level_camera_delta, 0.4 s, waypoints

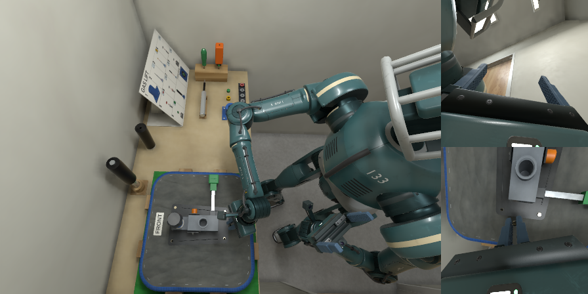R 60 828 101, -31 95 -11, -32 1 95, 10. L 332 543 53, 9 -99 -8, -81 -2 -59, 110. Base. Camera 964, 2 89 45, 100 -3 0

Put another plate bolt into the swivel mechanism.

R483521461499518500490 L499500500500500500500 B500500500
